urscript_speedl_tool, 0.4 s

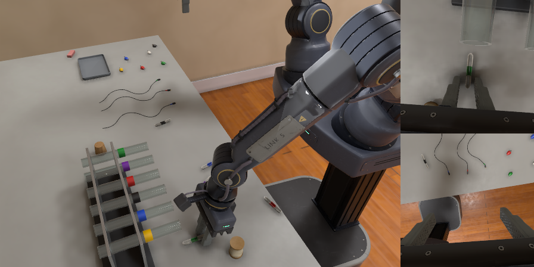R -60 370 1034, 0 100 0, -30 0 95, 110. L 11 680 410, -22 97 -8, -37 0 93, 24. Camera 696, 0 66 75, 100 -1 0

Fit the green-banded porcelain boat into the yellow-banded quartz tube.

speedl(in_tool([0.000, 0.000, 0.000, 0.00, 0.00, 0.00]), a=5) # right
rq_move(0) # right
speedl(in_tool([-0.009, 0.003, 0.002, 0.01, 0.05, -0.01]), a=5) # left
rq_move(239) # left
